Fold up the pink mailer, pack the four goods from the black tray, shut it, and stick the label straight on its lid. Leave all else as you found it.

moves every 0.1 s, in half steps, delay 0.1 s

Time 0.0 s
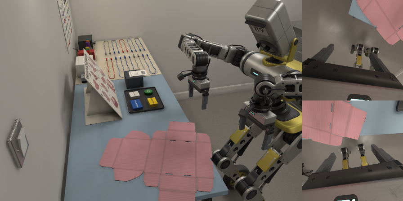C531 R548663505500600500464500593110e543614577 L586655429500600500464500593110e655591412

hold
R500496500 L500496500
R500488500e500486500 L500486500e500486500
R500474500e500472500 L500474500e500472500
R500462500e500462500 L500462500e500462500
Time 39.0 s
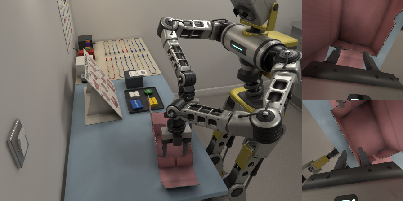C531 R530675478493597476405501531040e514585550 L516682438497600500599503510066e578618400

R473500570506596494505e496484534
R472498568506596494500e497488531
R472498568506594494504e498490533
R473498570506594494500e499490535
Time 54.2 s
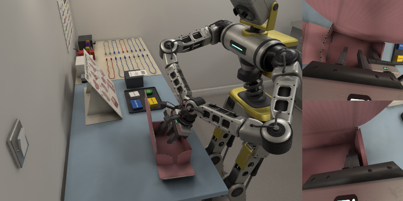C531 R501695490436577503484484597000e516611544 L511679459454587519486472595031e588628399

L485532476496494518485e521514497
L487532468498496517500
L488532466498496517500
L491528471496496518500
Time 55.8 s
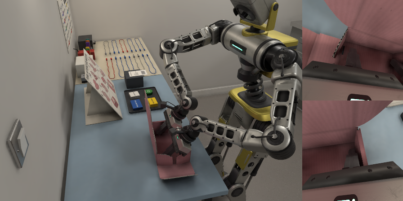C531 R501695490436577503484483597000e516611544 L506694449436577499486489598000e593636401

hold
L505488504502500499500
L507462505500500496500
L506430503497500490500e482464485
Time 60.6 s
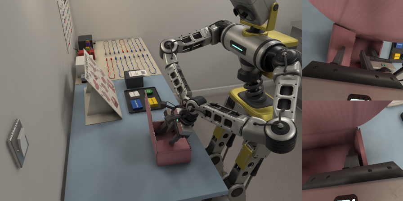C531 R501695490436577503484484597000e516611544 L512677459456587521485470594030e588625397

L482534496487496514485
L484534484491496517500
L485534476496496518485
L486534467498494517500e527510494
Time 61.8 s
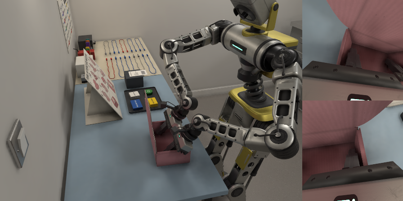C531 R501695490436577503484484597000e516611544 L507691449434575502486485598000e594633399

L498532501
L497530502500500500500
hold
hold
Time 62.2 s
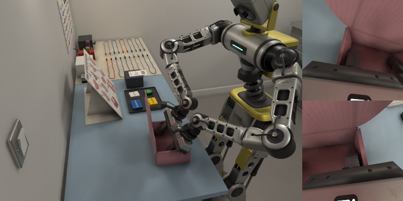C531 R501695490436577503484484597000e516611544 L507692450437577499485489598000e592634401

hold
hold
hold
hold
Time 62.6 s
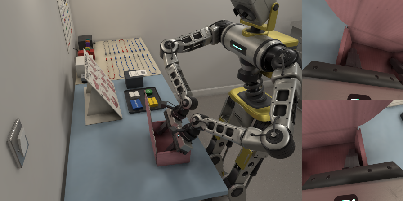C531 R501695490436577503484484597000e516611544 L507693450437577499485489598000e592635401

hold
L494510497497500504500
L493504492490502503500
L492504490483502503500
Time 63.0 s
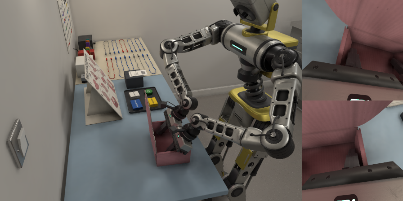C531 R501695490436577503484483597000e516611544 L507693449437577497485492599000e591635401

L495504487477502499500
L497504486474502498500
L497500483474500498500
R498514505 L499498482483500498500
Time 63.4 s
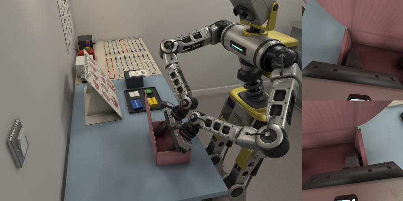C531 R501695490436577503484484597000e516611544 L507693447438577484486509599000e588635403

L500496484490500499500
R498514508 L499498487
L499500487
L499510487
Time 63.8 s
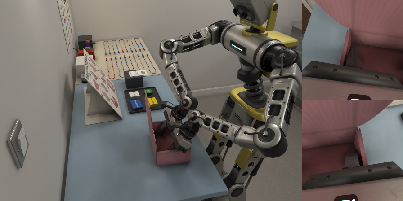C531 R501695490436577503484484597000e516611544 L507692445438576480487515598000e587635403

L499520487
L498524488
L499530487
L499534487e501504502
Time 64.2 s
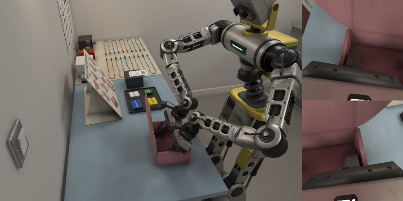C531 R501695490436577503485484598000e516611544 L507694445438575480487516598000e588636404

L499538487
L499538487
L499538489
L499538489
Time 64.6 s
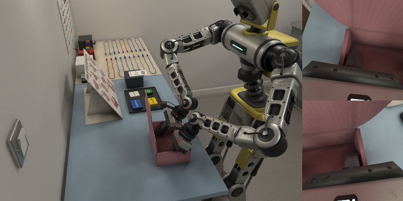C531 R501695490436577503485484598000e516611544 L507694445438576479487517598000e587636404

hold
hold
R499508503 L499518494
R501496497 L501498502504498503500
R500476491487500501500 L499476510514498504500
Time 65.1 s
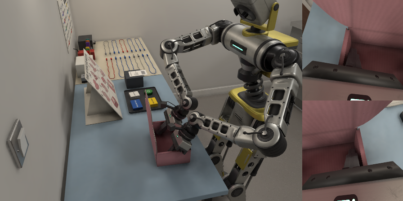C531 R501695490436577503485483597000e516611544 L507694445440577479488516598000e587636404

R500452488473502497500e485468536 L500452516525496504500
R504426491467502486500e480452559 L503424514534498495500
R510416497470500478500e480442575 L508410502536504487510
R513430523477498479500 L512420489526526485508
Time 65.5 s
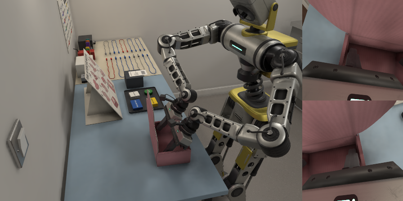C531 R502683488442581490486502599000e512602555 L508682447442581494486498599000e590628398

R517452548486496483500 L516438480514550492500
R521478566497496486500 L516454471503564498500e545430461
R519494576503498489510 L515468464498568501513
R514504579506498490508 L514476460495570503500
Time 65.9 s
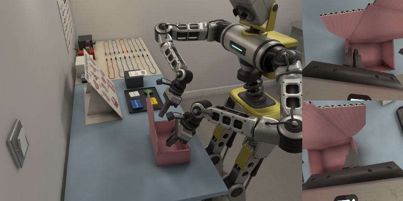C531 R506674499453586482484512598000e512596573 L511670442449584520522490597006e599615390

R504506578507496492500e512484571 L517478461493570504500
R491508578507496492519 L516476459493572504508
R470512578506496490500 L517476456492578502500
R450514578508496489530 L517474456492584502507
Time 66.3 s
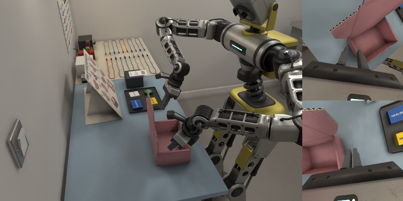C531 R506674514458589484483509598015e514594586 L514666434461584537563494578027e602611388

R439516580508496489500e527484561 L513472458493586504500
R436514579508496489520e529494560 L504472461495578503500
R436514579508496489500e528506555 L479466466502556503500
R436516579508496489520e527520549 L451460474511532503500
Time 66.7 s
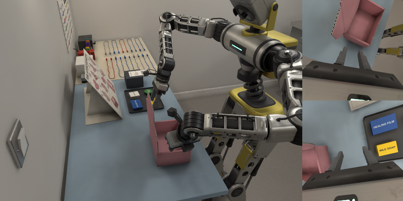C531 R492678533467594488480505598065e521592603 L516658424489586551597499524034e593610391

R438516578509496491500e521514534 L424456483517514502500
R438514578509496491519 L419462490516504500503
R439512575506496490500 L450478496509500500500
R447510566506496490500
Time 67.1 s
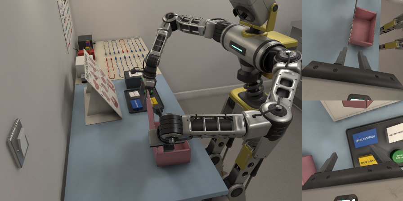C531 R478681549475596493478501597104e525595609 L502650421493579561599498514037e576609399

R469506540
R489502513
R497502502
hold
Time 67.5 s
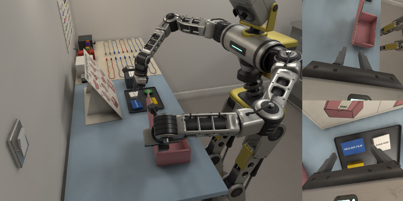C531 R473682557478597494476500597104e525595610 L501649421493579561599498514037e576609399

hold
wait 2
R502500499
R503498501 L502500499
hold
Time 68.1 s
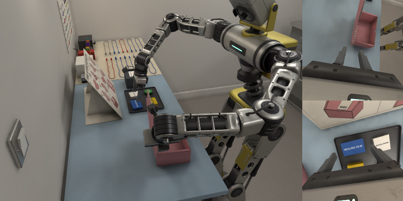C531 R473682556478597494476500597104e525595610 L501650421493579561599498514037e576609399

hold
hold
R497528499500498500500
R496554500500496500500
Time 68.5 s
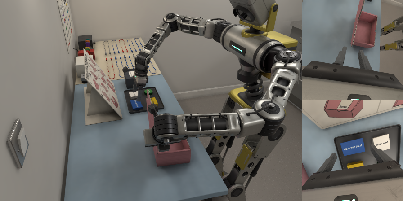C531 R473682557478597494476500597104e525596609 L501650420493579561599498514037e576609399

R496560500e487520480
R499550498500498500500
R502534499
R500522500
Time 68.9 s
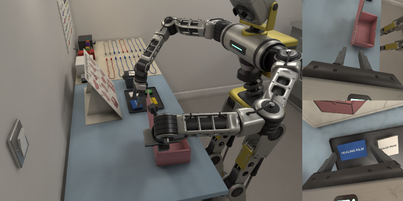C531 R472693557478597494474500597104e523600606 L501649420493579561599498514037e576608399

R498510501
hold
hold
R500500500500500500479
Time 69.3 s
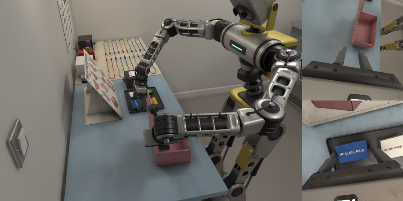C531 R472696557478597494474500597104e522601605 L501650420493579561599498514037e576609399

hold
hold
hold
R500498500
R500480500
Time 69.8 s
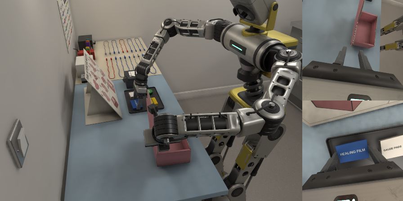C531 R472696557478597494474500597089e522601605 L501650420493579561599498514037e576609399

R500462500
R500452500
R502456499
R500472500
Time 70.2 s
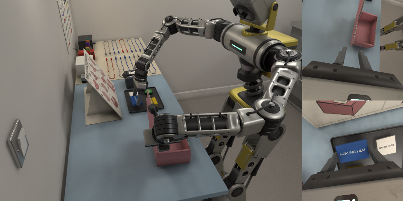C531 R472687557478597494474500597089e524598608 L501650420493579561599498514037e576609399

hold
hold
hold
R524490466500502500500e493488488
R551480431500506500500
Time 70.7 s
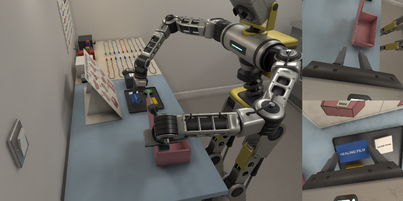C531 R472686557478597494474500597089e524597609 L501650420493579561599498514037e576609399

R564476417500506500500
R562478418500506500500
R562478418500506500500e477488458
R562476418500506500500e475484450
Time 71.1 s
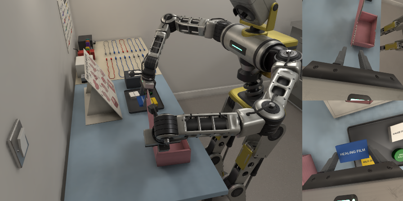C531 R486681539477597495479500598089e519594600 L501650420493579561599498514037e576609399

R562476418499506498500e475486443
R562478418499506498500
R560478419500506500500
R555478414500506500500
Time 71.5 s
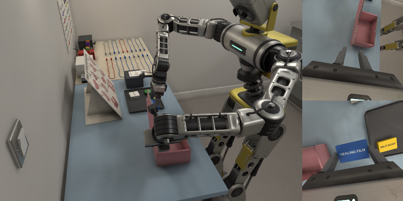C531 R499676521478597496483500599089e514592587 L501650420493579561599498514037e576609399

R536488409e481498412
R516496402e486500405
R503500398
R499500395
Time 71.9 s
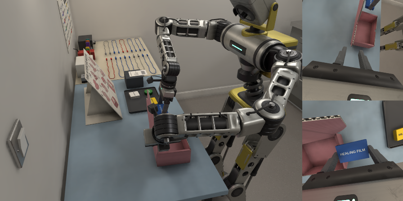C531 R506673504478597497486500599089e512592571 L501650420493579561599498514037e576609399

R496500395
R496500395
R498500394e521516402
R497502396e528512402
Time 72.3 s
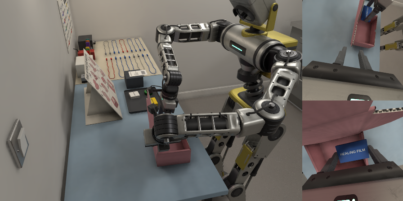C531 R506673481478598497486500599089e513596550 L501650420493579561599498514037e576609399

R497510408
R497522424
R497546454
R497570483
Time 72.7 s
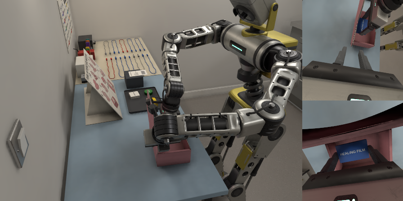C531 R506676461478598497486500599089e520601532 L501650420493579561599498514037e577609399

R496576500
R497568502
R500552500
R500536500
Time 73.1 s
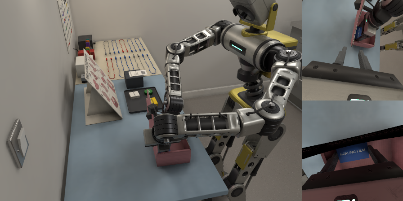C531 R505691459478597497486500599089e524611528 L501650420493579561599498514037e576609399

R498522501e506508494
R498512501
R500504500
R501502502500500500510
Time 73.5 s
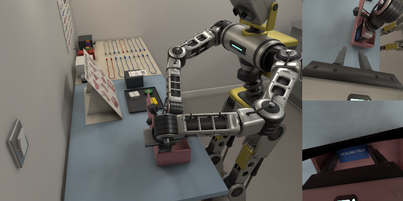C531 R505696459477597497485500599089e525614526 L501650420493579561599498514037e577609399

R501502502500500500505
hold
R500500500
hold
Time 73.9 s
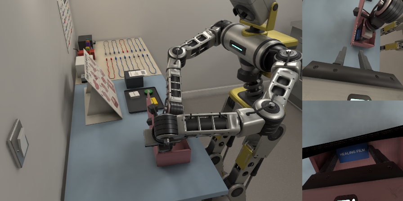C531 R505696459477597497485500599094e525614526 L501650420493579561599498514037e577609399

hold
R500468500
R500436500
R500414500
R501410506e481442520
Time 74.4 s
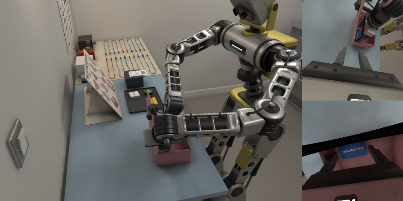C531 R505688459477597497485500599094e523610528 L501650420493579561599498514037e576609399

R502424524e477444533
R502450549501500497500e473456550
R505476575
R506494593
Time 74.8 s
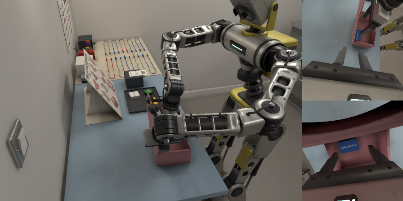C531 R506673466478597496485500599094e518599535 L501650420493579561599498514037e576609399

R508502601502498499500
R508504601e481482593
R508504601502498499500e488482589
R506504602e493486595
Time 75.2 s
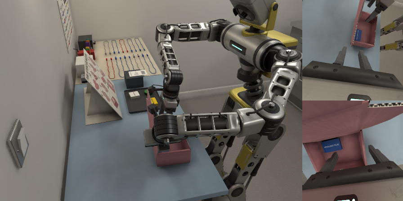C531 R508673490478598496484500599094e512593559 L501650420493579561599498514037e576609399

R506506602501498497500e500490598
R503506601e507490595
R498508599502496499500
R490510597502496499497
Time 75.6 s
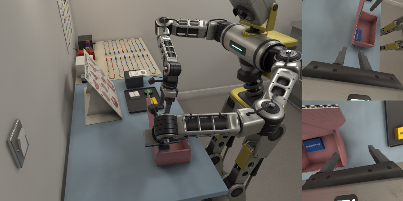C531 R508674510479598496482500598094e512592575 L501650420493579561599498514037e576609399

R481512598501496497500
R476514598501496497500e532500587
R474516597501496497500e539500586
R473516595501496497497e543502581
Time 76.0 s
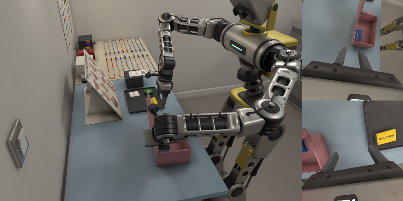C531 R503677533481598495479500598091e520592600 L501650420493579561599498514037e576609399

R473516595501496497500
R475516594502496499500e551522572
R475516594502496499500
R475514587502496499500
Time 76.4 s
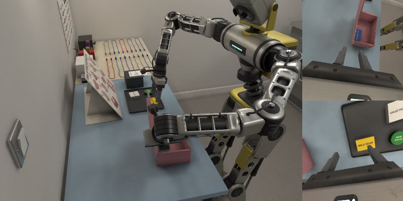C531 R498681551482598495476500597088e528594613 L501650420493579561599498514037e576609399

R484508554
R495504524502498499497 L500500500
R498502505502500499497
R500500500500500500500
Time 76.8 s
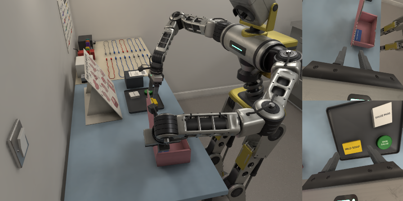C531 R495682561483598496474500597085e535596621 L501650420493579561599498514037e576609399

hold
R500500500
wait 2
R501526497
R500550496
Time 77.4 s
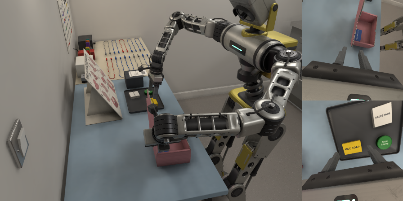C531 R495682561483598495474500597085e535596621 L501650420493579561599498514037e577609399

R498558497e487530484
R499550498
R503536501
R500520500
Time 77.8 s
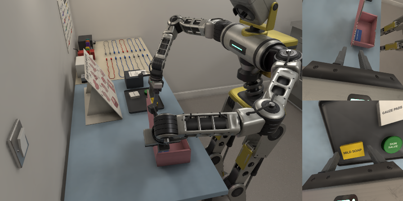C531 R495693560483599495474500597085e532601618 L501649420493579561599498514037e577608399

R500510500
hold
hold
R500500500500500500478
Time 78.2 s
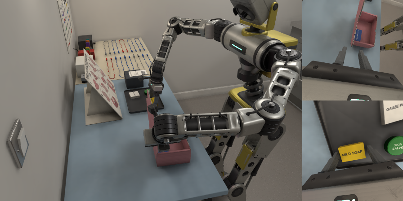C531 R495696560483598495474500597085e531602617 L501650420493579561599498514037e576608399

hold
hold
hold
R500496500
R500480500500500500493
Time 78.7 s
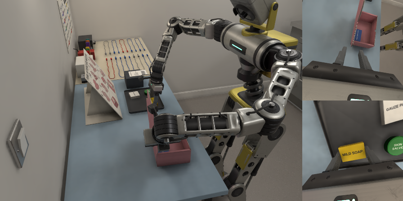C531 R495696560483598495474500597069e531602617 L501650420493579561599498514037e576608399

R500462500500500500504
R500452500
R500454500
R499472498
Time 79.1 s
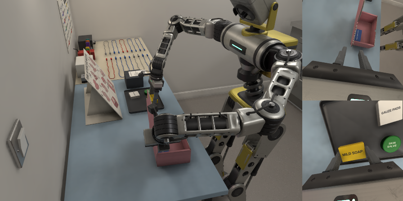C531 R495689561483598495474500597069e533600619 L501650420493579561599498514037e576608399

hold
R500500500
hold
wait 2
R514490460500502500500
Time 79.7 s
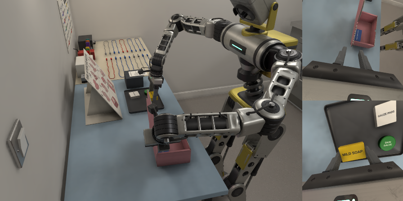C531 R495686560483598495474500597069e534599620 L501650420493579561599498514037e576608399

R527478421500506500500e458492457
R533474404500508500500e447488442
R534474405500506500500
R537474406500506500500
